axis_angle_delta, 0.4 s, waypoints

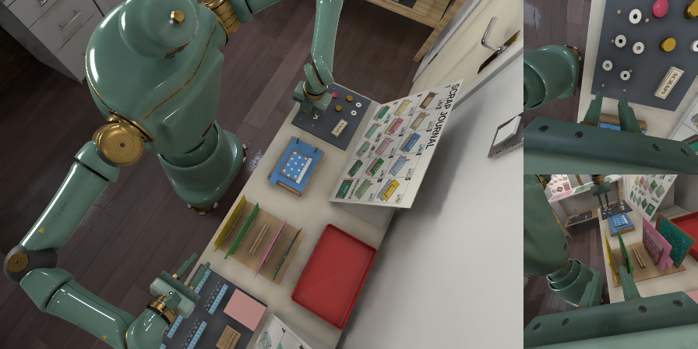R 430 -389 151, 2 87 -49, 100 -4 -3, 30. L 463 199 65, 0 0 -100, 100 0 0, 28. Base. Camera 577 -313 920, -16 27 -95, 87 50 0

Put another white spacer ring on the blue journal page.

right position: -0.8 0.6 -2.0; rotation: -0.27 -0.89 0.36 4.3
left position: -1.7 4.8 -2.7; rotation: 0.79 0.60 0.10 0.4
base: 0.0 0.0 0.0
